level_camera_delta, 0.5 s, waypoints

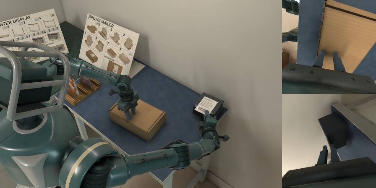R 280 1077 892, 8 19 98, -16 97 -18, 11. L -95 1072 899, 9 99 -6, 59 0 81, 28. Base. Camera 1158, -3 72 70, 100 4 0

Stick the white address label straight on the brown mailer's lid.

R500499500500501501489 L500502500499501500501 B500500500
